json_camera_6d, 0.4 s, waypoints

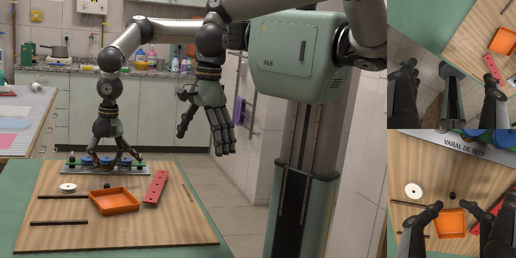R -270 102 1282, -10 96 24, 86 -4 50, 31, tips 0 -26 145, 23 103 129, 0 23 147, -23 103 129. L 21 26 991, -9 97 24, -70 -23 67, 126, tips 0 76 145, 23 -74 147, 0 -74 147, -23 -74 147. Base. Camera 527, 9 -97 -24
{"right": {"position": [-0.270, 0.102, 1.282], "rotation": [-0.493, -0.262, 0.829, 0.864, -0.036, 0.502], "gripper": 0.031, "thumb": [0.000, -0.026, 0.145], "index": [0.023, 0.103, 0.129], "middle": [0.000, 0.023, 0.147], "ring": [-0.023, 0.103, 0.129]}, "left": {"position": [0.021, 0.026, 0.991], "rotation": [-0.706, 0.114, -0.699, -0.703, -0.231, 0.672], "gripper": 0.126, "thumb": [0.000, 0.076, 0.145], "index": [0.023, -0.074, 0.147], "middle": [0.000, -0.074, 0.147], "ring": [-0.023, -0.074, 0.147]}, "base": [0.000, 0.000, 0.000]}

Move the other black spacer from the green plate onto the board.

{"right": {"position": [-0.328, 0.069, 1.328], "rotation": [0.286, -0.206, 0.936, 0.953, 0.159, -0.256], "gripper": 0.032, "thumb": [0.000, -0.026, 0.145], "index": [0.023, 0.103, 0.129], "middle": [0.000, 0.024, 0.147], "ring": [-0.023, 0.103, 0.129]}, "left": {"position": [0.021, 0.026, 0.992], "rotation": [-0.706, 0.113, -0.699, -0.703, -0.231, 0.672], "gripper": 0.126, "thumb": [0.000, 0.076, 0.145], "index": [0.023, -0.074, 0.147], "middle": [0.000, -0.074, 0.147], "ring": [-0.023, -0.074, 0.147]}, "base": [0.000, 0.000, 0.000]}
